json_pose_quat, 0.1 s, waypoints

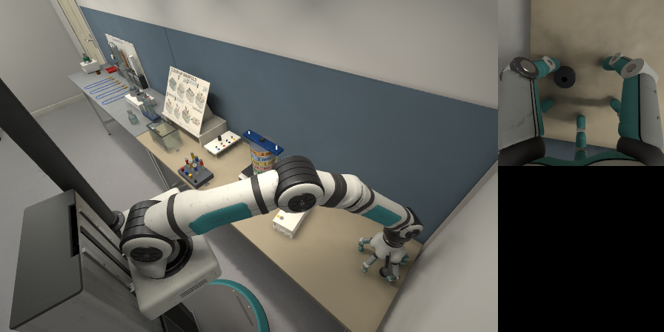R 671 -286 820, -1 0 -100, 40 92 0, 109, tips 0 -63 146, 60 -19 147, 37 51 146, -36 50 146, -59 -19 146. Base. Camera 139 -397 1696, 33 64 -69, 85 -53 -9
{"arm": {"position": [0.671, -0.286, 0.820], "rotation": [0.003, -0.203, -0.979, 0.000], "gripper": 0.109, "thumb": [0.000, -0.063, 0.146], "index": [0.060, -0.019, 0.147], "middle": [0.037, 0.051, 0.146], "ring": [-0.036, 0.050, 0.146], "little": [-0.059, -0.019, 0.146]}, "base": [0.000, 0.000, 0.000]}

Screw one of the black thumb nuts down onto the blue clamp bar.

{"arm": {"position": [0.672, -0.286, 0.821], "gripper": 0.086, "thumb": [0.000, -0.056, 0.146], "index": [0.046, -0.015, 0.147], "middle": [0.028, 0.038, 0.146], "ring": [-0.027, 0.037, 0.146], "little": [-0.044, -0.014, 0.146]}}
